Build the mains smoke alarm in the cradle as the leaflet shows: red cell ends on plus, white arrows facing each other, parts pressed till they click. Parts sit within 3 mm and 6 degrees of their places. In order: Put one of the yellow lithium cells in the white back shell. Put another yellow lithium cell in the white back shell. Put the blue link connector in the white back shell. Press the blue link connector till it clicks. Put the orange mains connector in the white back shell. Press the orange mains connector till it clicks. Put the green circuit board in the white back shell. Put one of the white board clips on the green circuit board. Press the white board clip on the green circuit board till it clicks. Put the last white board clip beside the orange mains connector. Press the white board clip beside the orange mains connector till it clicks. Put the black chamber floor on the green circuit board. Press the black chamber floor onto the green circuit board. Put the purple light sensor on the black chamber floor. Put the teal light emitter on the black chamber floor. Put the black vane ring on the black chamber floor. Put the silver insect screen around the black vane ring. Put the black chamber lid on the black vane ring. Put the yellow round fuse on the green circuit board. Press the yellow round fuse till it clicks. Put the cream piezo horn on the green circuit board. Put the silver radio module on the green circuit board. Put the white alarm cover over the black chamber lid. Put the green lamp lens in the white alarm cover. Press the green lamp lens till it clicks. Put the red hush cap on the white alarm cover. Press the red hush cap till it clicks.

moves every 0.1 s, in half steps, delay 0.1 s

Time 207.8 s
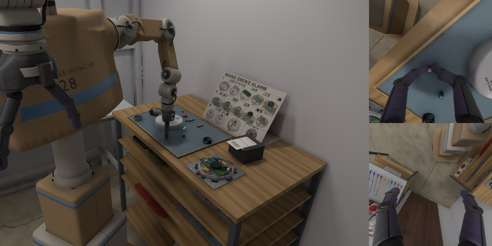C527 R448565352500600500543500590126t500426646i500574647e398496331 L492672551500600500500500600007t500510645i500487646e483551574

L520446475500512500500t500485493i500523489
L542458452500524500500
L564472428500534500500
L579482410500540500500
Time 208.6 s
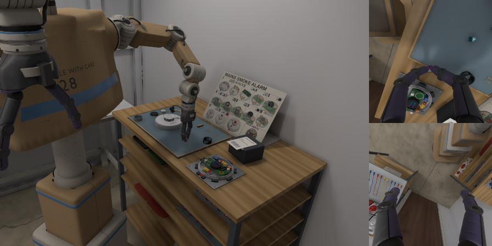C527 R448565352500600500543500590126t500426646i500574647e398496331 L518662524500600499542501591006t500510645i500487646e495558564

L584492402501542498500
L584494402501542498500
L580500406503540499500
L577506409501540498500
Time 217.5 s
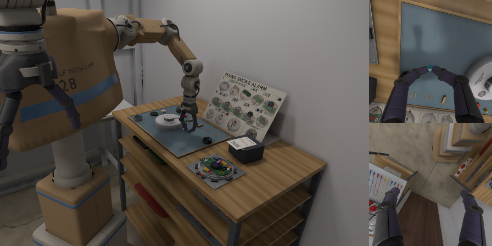C527 R448565352500600500544500590126t500426646i500574647e398496331 L520662544500600500432500574006t500511645i500488646e489555570

L535488425500570500500e544526463
L535490425500570500500e546526458
L537490424500570500500
L533492425500570500500
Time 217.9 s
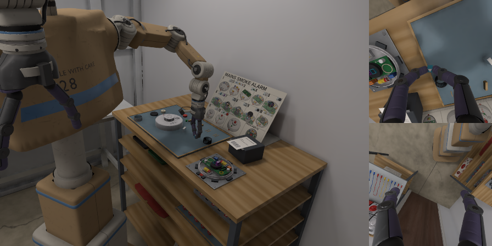C527 R448565352500600500543500590126t500426646i500574647e398496331 L527661530500600500473500596006t500511645i500488646e496559564

L535492424500570500500
L534492427501568498500
L535492424501572498500
L535494425500570500500
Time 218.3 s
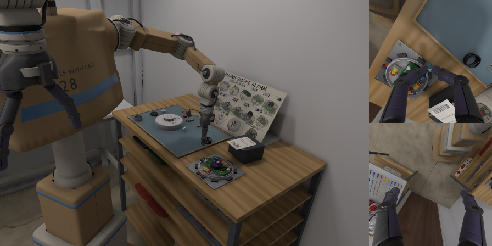C527 R448565352500600500543500590126t500426646i500574647e397496331 L535660514500600499525501597006t500511645i500488646e505564553

L535496425500570500500
L535502425501572498500
L531510428501568498500
L520524454500548500500
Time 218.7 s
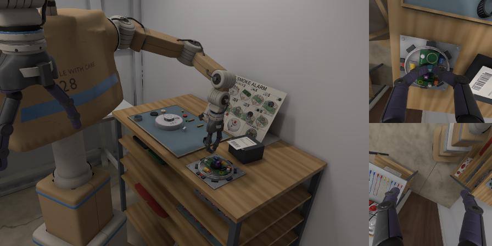C527 R448565352500600500543500590126t500426646i500574647e397496331 L543661498499600500571501571006t500511645i500488646e513567537

L509532478501526498500
L500522496501510498500
hold
hold
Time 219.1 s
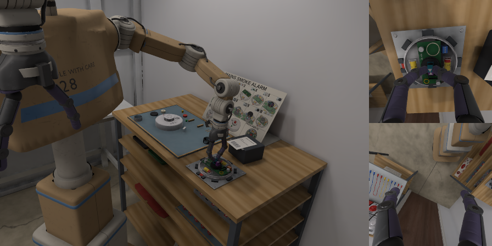C527 R448565352500600500543500590126t500426646i500574647e397496331 L546666494499600500582501557006t500511645i500488646e515570528

L497498501
hold
L497500501499498497500
L497502501
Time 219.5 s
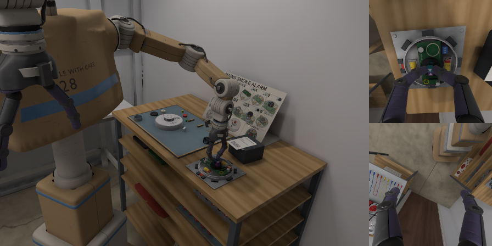C527 R448565352500600500544500590126t500426646i500574647e397496331 L546666494499600500582500557006t500511645i500488646e515570528

L497504501
L497506501
L497508501
L496510500
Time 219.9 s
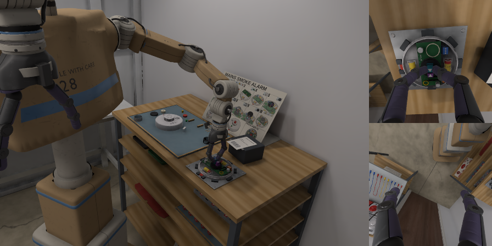C527 R448565352500600500543500590126t500426646i500574647e397496331 L546668494500600500582500558006t500511645i500488646e515571529

L496508500
L497496501
hold
hold
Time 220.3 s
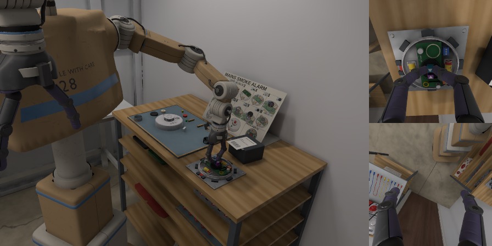C527 R448565352500600500543500590126t500426646i500574647e397496331 L546669494500600500582500557006t500511645i500488645e515572529

L498498499
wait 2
Lt500486494i500520490
Lt500493497i500510496
Lt500501500i500500501
Lt500502500i500498500
Lt500504500i500496500
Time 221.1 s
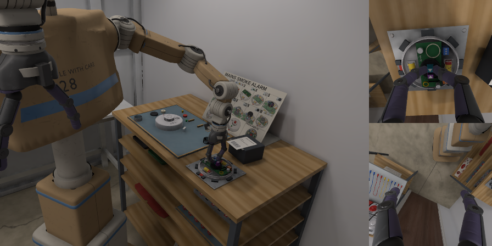C527 R448565352500600500543500590126t500426646i500574647e397496331 L546669494500600500582500557010t500513645i500487646e515572528

Lt500512500i500488500
Lt500525500i500476500
hold
Lt500513500i500486500
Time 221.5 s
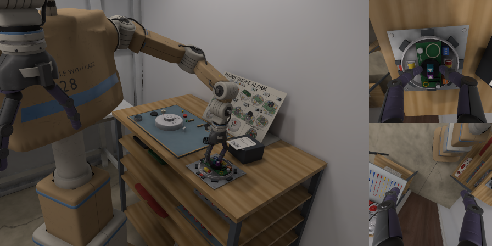C527 R448565352500600500543500590126t500426646i500574647e397496331 L546669494500600500582500557051t500535646i500467646e515572528

hold
hold
L497482501
L497458501
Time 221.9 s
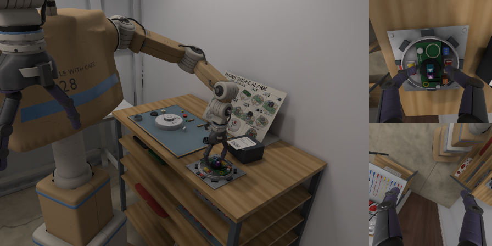C527 R448565352500600500543500590126t500426646i500574647e397496331 L546668494500600500582500558061t500539646i500462646e515571529

L495450524
L493460557
L492478589
L492492612
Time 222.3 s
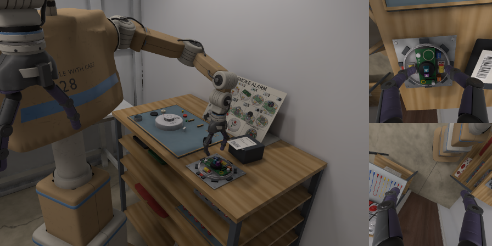C527 R448565352500600500543500590126t500426646i500574647e397496331 L545660505501600500582500558061t500539646i500462646e512566540

L490500622
L490502627
L490508622
L491514621500498500500
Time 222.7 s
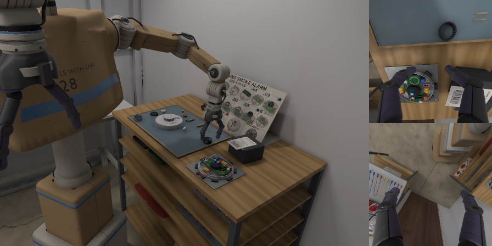C527 R448565352500600500544500590126t500426646i500574647e397496331 L543661531500600499582500557061t500539646i500462646e504562554

L491522597
L494530562
L496524528
hold
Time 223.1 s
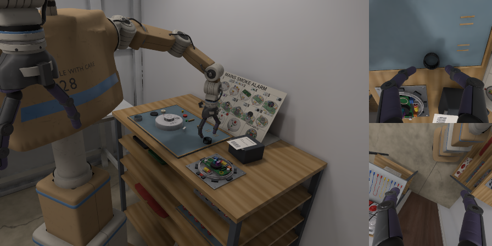C527 R448565352500600500544500590126t500426646i500574647e397496331 L542667547500600499581501558061t500539646i500462646e501563557

hold
hold
L496498500t500499500i500501500
L496512500t500495500i500505500
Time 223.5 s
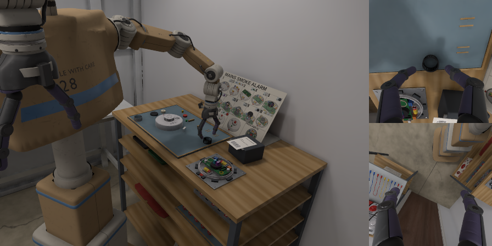C527 R448565352500600500544500590126t500426646i500574647e397496331 L542668547500600499581500558061t500539646i500462646e501563558

L498524499502500501500
L499524497t500495500i500505500
L498520499t500495500i500505500
L496510499501500498500t500495500i500505500
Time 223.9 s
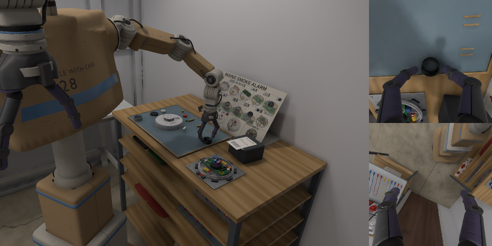C527 R448565352500600500543500590126t500426646i500574647e397496331 L542673547500600500581500558050t500533646i500467646e502566555

Lt500495500i500505500
Lt500496500i500505500
Lt500496500i500505500
Lt500499500i500501500
Lt500497499i500506499
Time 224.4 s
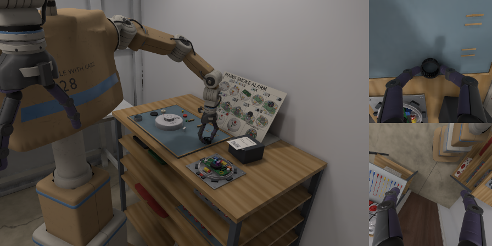C527 R448565352500600500543500590126t500426646i500574647e397496331 L542674547500600500581500558039t500528646i500472647e502567555

L498492499t500492498i500512497
L498468499t500489497i500517495
L498444495
L498442465t500488497i500516495
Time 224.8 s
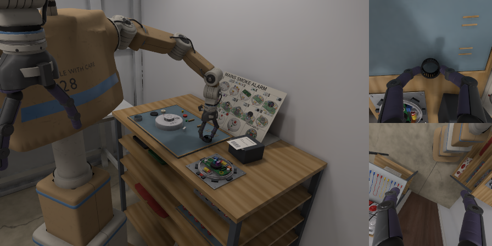C527 R448565352500600500543500590126t500426646i500574647e397496331 L542668546501600500581499558036t500527646i500474646e501564557

L502452432
L505464401
L507472379e541506447
L507480368e548512430
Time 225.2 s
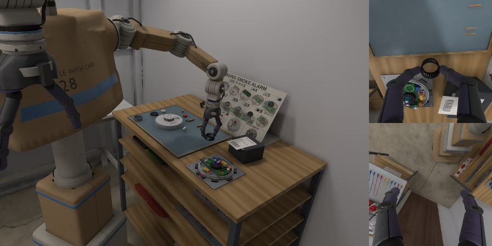C527 R448565352500600500544500590126t500426646i500574647e397496331 L544660527501600500581499558036t500526646i500474646e506563552

L507484368e548514420
L504490371
L504496382
L502512409
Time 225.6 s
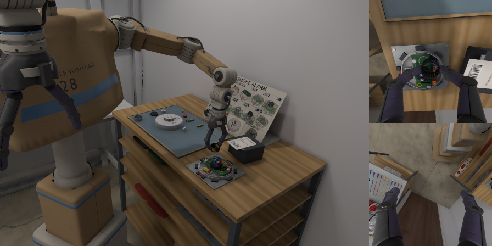C527 R448565352500600500543500590126t500426646i500574647e397496331 L546659502500600500581500558036t500526646i500474646e513565540

L500522449
L498516478
L498504495
hold
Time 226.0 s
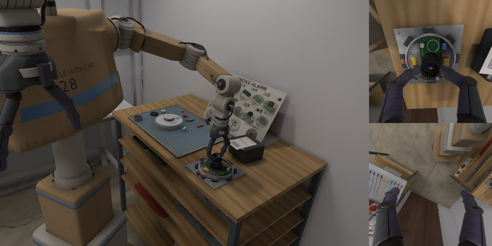C527 R448565352500600500543500590126t500426646i500574647e397496331 L547662492500600501581500558036t500526646i500474646e516569528

hold
hold
hold
L498498499
L500500500498500499500
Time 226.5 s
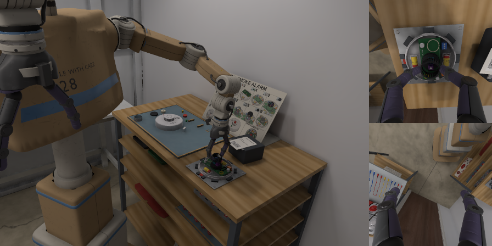C527 R448565352500600500544500590126t500426646i500574647e397496331 L547662492500600500581500558036t500526646i500474646e516569528

L499504502
L497506501
L497508501
L497508501
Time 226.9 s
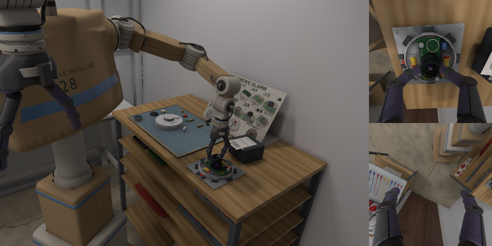C527 R448565352500600500543500590126t500426646i500574647e397496331 L547664492500600500581500558036t500526646i500474646e516570528

L498508499
L498508499
L497508501
L497508501
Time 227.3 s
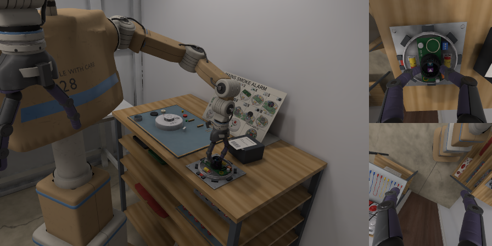C527 R448565352500600500543500590126t500426646i500574647e397496331 L547666492500600500581500558036t500526646i500474646e516571527

L497508501
L496508500
L496508499
L497496501
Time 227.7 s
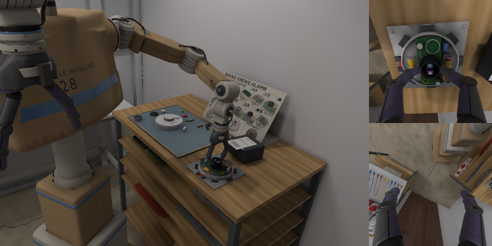C527 R448565352500600500543500590126t500426646i500574647e397496331 L547668492500600500581500558036t500526646i500474646e515572527

hold
hold
hold
hold
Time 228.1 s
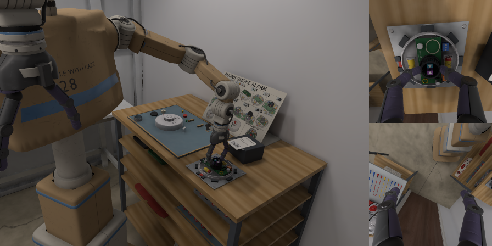C527 R448565352500600500544500590126t500426646i500574647e397496331 L547668492500600500581500558036t500526646i500474646e515572526

hold
L496498499t500492498i500510498
Lt500498500i500503500
Lt500502500i500499500
L497496501t500504500i500497500
Lt500507500i500494500
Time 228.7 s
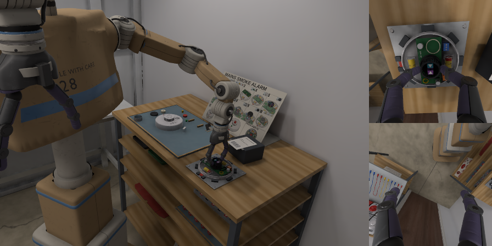C527 R448565352500600500543500590126t500426646i500574647e397496331 L547668492500600500581500558040t500528646i500472646e515572526

Lt500514500i500486500
Lt500511500i500489500
Lt500506500
hold
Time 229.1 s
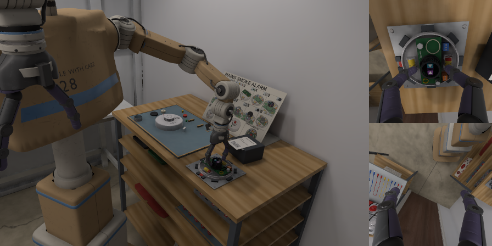C527 R448565352500600500543500590126t500426646i500574647e397496331 L547668492500600500581500558062t500540646i500462646e515572527

hold
L497490501
L497468501
L491450507
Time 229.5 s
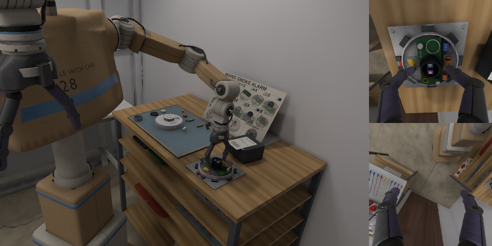C527 R448565352500600500543500590126t500426646i500574647e397496331 L547665492500600500581500558065t500542646i500460646e515570528

L472454530
L449468556
L430482578
L418492591
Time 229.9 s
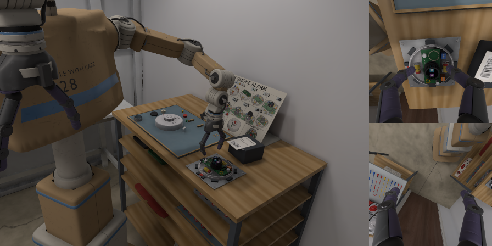C527 R448565352500600500543500590126t500426646i500574647e397496331 L538658503501600500581499558066t500542646i500460646e511566543

L415498594
L414500596
L415502594
L417502590
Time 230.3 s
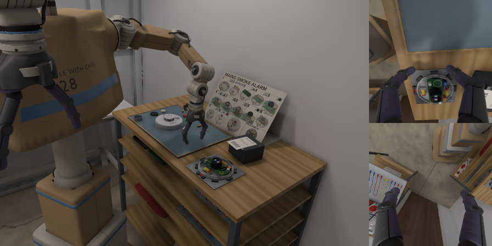C527 R448565352500600500544500590126t500426646i500574647e397496331 L520659523501600500581499558066t500542646i500460646e497560562

L416502592
L415500594499500502500
L416500592
L417500590
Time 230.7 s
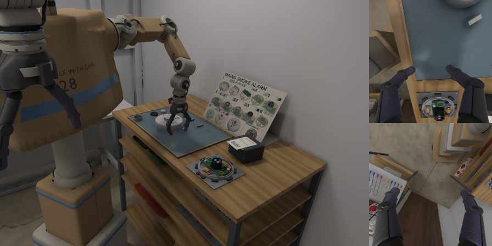C527 R448565352500600500544500590126t500426646i500574647e398496331 L502660543500600500581500558066t500542646i500460646e482548574

L416500592e443444526
L416500592e448450519
L418502593e460462510
L416502592
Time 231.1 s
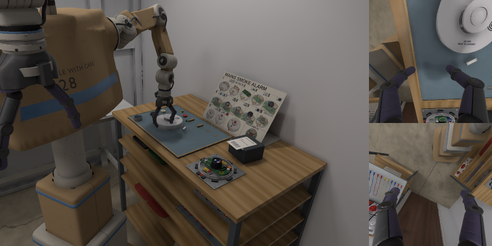C527 R448565352500600500543500590126t500426646i500574647e398496331 L484661563500600500581500558066t500542646i500460646e472537578

L416500592500500500500
L415500594
L415500594
L418504591e522530498
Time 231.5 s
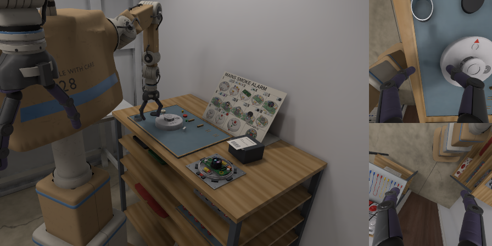C527 R448565352500600500543500590126t500426646i500574647e398496331 L465661584499600500582501558066t500542646i500460646e469535578

L418510591503498499500e546564492
L426516583
L452524554
L473528526499500497500
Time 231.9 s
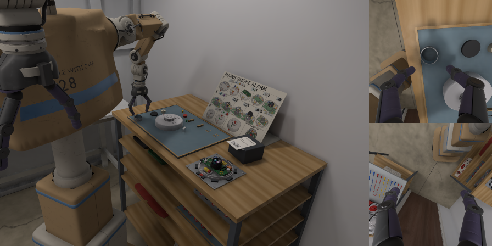C527 R448565352500600500543500590126t500426646i500574647e398496331 L451665601499600500581501558066t500542646i500460646e477552576

L485518507
hold
hold
L498498499
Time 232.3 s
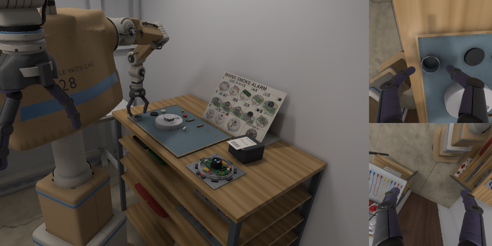C527 R448565352500600500544500590126t500426646i500574647e398496331 L449667602500600500581500558066t500542646i500460646e477558575

hold
hold
L496512499t500495500i500505500e496508500
L496524499e492520499
L496526499t500495500i500505500
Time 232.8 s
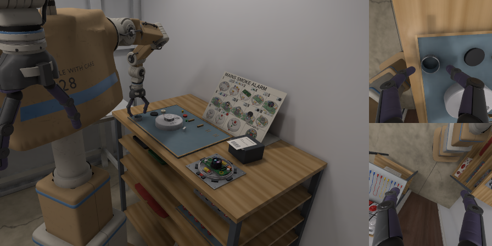C527 R448565352500600500543500590126t500426646i500574647e398496331 L449670602500600500581500558061t500539646i500462646e476561575

L498520499t500495500i500505500
L499512497t500495500i500505500
L498502499t500495500i500505500
Lt500495500i500505500
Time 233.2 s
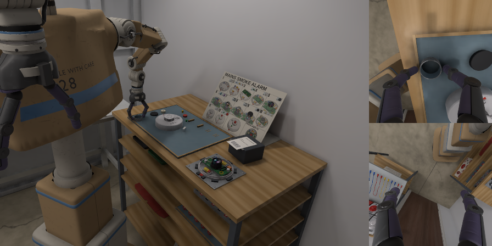C527 R448565352500600500543500590126t500426646i500574647e398496331 L449674602500600500581500558049t500533646i500467646e475564575

Lt500495500i500505500
Lt500499500i500501500
Lt500496499i500506499
L498494499t500491498i500513497
L498478499t500488497i500517496
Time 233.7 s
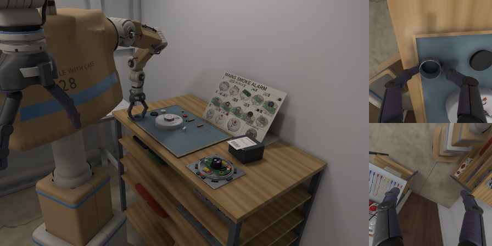C527 R448565352500600500544500590126t500426646i500574647e398496331 L449674602500600500581500558043t500529646i500470647e475564575

L496462499
L498456499t500488496i500518495
L498464499t500488497
L498478499500500500500
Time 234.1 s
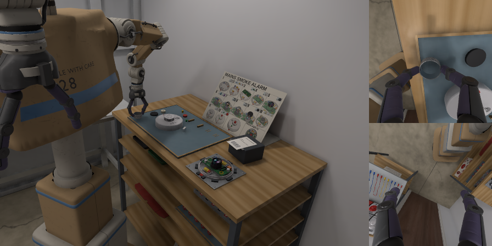C527 R448565352500600500543500590126t500426646i500574647e398496331 L449667602500600500581500558041t500528646i500471646e476556576

L498490499
hold
hold
B500503498
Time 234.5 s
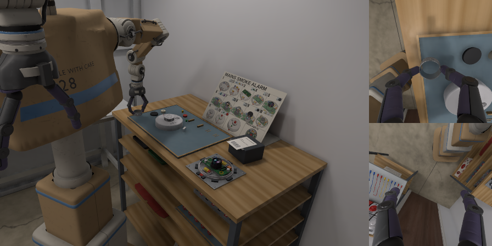C527 R448565352500600500543500590126t500426646i500574647e398496331 L449665602500600500581500558041t500528646i500471646e476555576

B498512491
B496524481
B495534473
B495540469
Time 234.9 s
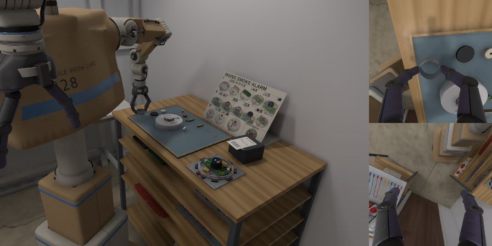C527 R446566356500600501547499588126t500426646i500574647e395496341 L457664606500600501584500555041t500528646i500471646e486555582

B495542468
B495539470
B496529477
B498518486
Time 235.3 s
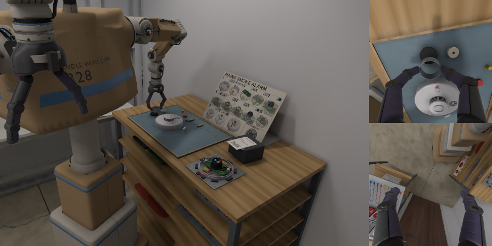C527 R444565371500600500554500584126t500426646i500574647e392496355 L476666618500600500588500548041t500528646i500471646e499555589

hold
hold
hold
hold
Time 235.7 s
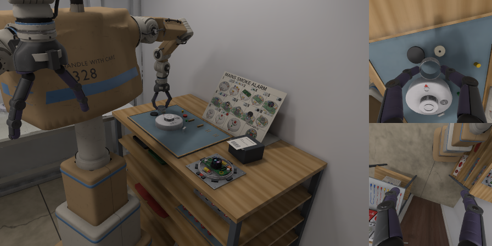C527 R443566372500600500556500583126t500426646i500574647e390496359 L481665620500600501589500546041t500528646i500471646e504554591

hold
L513480483500498500500
R494498498 L525462456
Re500500500 L544462425500498500500e508410495
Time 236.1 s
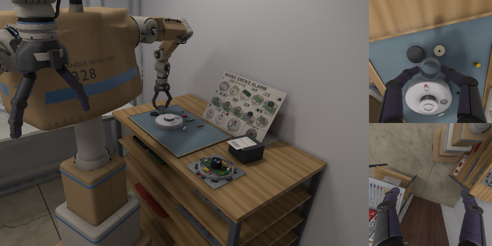C527 R444565374500600500556500583126t500426646i500574647e391496359 L483663618500600501589500547041t500528646i500471646e504546591

L558476404498498499500e511424487
L566486394499498502500e504440489
R499498502 L566492394497496501500
L563494396
